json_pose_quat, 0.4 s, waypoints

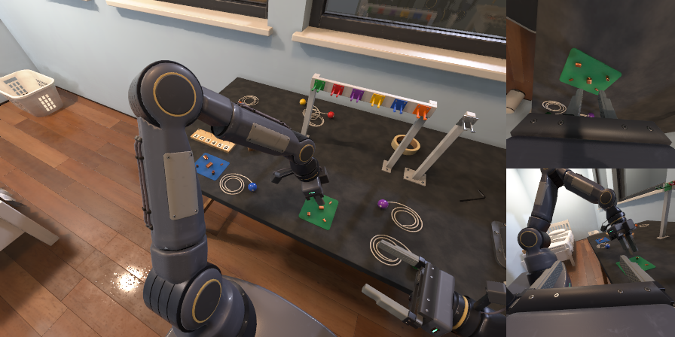R 297 -107 156, 11 99 -7, 98 -12 -14, 110. L 470 60 64, 20 -41 -89, 89 46 -1, 29. Base. Camera 39 39 639, 56 33 -76, 51 -86 0
{"right": {"position": [0.297, -0.107, 0.156], "rotation": [0.491, -0.578, -0.448, -0.473], "gripper": 0.110}, "left": {"position": [0.470, 0.060, 0.064], "rotation": [0.194, 0.504, 0.832, -0.126], "gripper": 0.029}, "base": [0.000, 0.000, 0.000]}

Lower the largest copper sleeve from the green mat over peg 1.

{"right": {"position": [0.296, -0.106, 0.156], "rotation": [0.491, -0.578, -0.449, -0.474]}, "left": {"position": [0.469, 0.056, 0.052], "rotation": [0.196, 0.505, 0.831, -0.125], "gripper": 0.026}}
